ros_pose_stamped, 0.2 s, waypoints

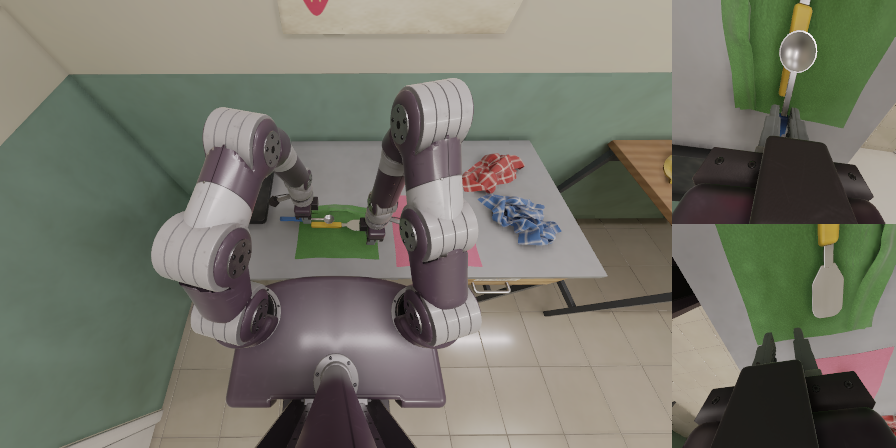R 327 -118 862, 1 0 -100, 100 -1 1, 28. L 401 104 864, 1 0 -100, -100 1 -1, 15. Base. Head 0 62. Camera 7 0 1565, 47 0 -88, 0 -100 0
right_pose: {position: {x: 0.3267, y: -0.1176, z: 0.8617}, orientation: {x: 0.709, y: 0.705, z: 0.006, w: 0.003}}
right_gripper: {position: 0.0281}
left_pose: {position: {x: 0.4013, y: 0.1040, z: 0.8637}, orientation: {x: -0.705, y: 0.709, z: -0.002, w: 0.004}}
left_gripper: {position: 0.0148}
base: {forward: 0.0000, left: 0.0000, turn_left: 0.000}
head: {pan: 0.001, tilt: 1.083}

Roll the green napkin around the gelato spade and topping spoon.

right_pose: {position: {x: 0.3116, y: -0.1242, z: 0.8589}, orientation: {x: 0.710, y: 0.704, z: 0.006, w: 0.002}}
left_pose: {position: {x: 0.4006, y: 0.0606, z: 0.8576}, orientation: {x: -0.704, y: 0.710, z: -0.004, w: 0.001}}
left_gripper: {position: 0.0000}
base: {forward: 0.0001, left: 0.0001, turn_left: 0.000}
